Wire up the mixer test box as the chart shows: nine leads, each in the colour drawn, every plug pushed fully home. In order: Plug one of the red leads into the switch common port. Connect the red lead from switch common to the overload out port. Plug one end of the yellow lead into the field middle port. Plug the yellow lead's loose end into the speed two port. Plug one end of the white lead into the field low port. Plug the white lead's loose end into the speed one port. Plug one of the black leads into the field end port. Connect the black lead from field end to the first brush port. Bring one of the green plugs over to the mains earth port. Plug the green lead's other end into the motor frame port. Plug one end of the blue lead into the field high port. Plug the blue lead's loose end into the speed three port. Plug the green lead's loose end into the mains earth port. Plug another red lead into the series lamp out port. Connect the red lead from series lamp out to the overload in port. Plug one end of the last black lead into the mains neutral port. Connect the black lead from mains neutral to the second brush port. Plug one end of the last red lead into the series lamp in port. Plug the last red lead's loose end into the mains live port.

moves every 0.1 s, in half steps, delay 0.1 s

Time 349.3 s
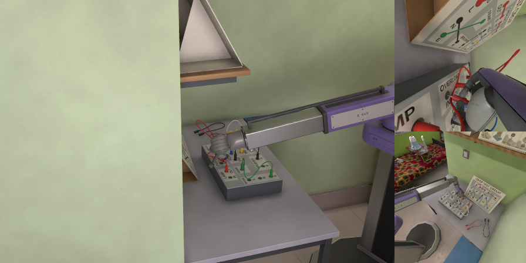C528 R527762674553575540440500580000t516538605i519556603m507532570r492529565l483531557e544717637

R493504491
hold
hold
R498502496
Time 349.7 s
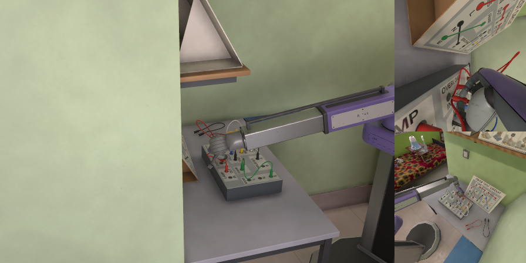C528 R527762673553575540440500580000t515538605i519557603m507532570r492529565l483531557e543717636

hold
hold
hold
hold
R498504496
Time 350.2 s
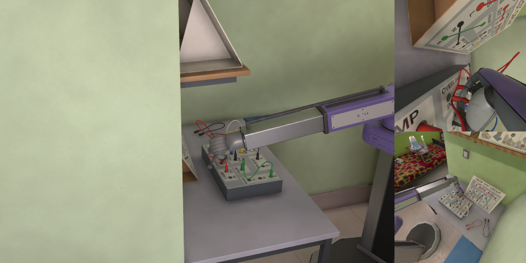C528 R526762673553575540440500580000t515538605i519557603m507532570r492529565l483531557e543717636

R498508496
R498510496
R498512496
R498512498
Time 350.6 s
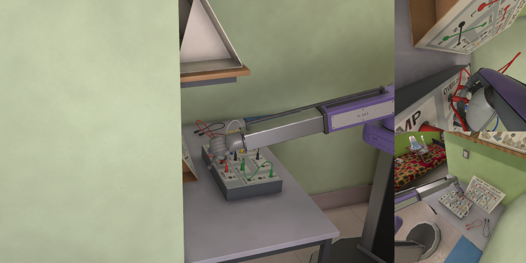C528 R526763672553575540440500580000t515538604i519557603m507532570r492529565l483531557e543718635

R500514498
R500516498
R500518498
hold
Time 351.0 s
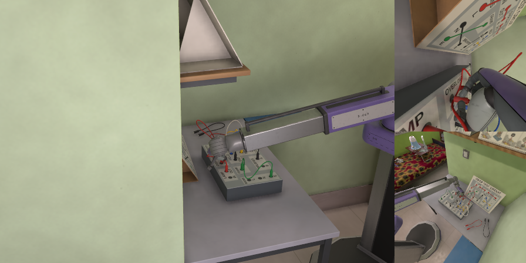C528 R526764672552576540440499580000t514538604i519557603m507532570r492529565l483531557e543719635

hold
hold
hold
R502516500
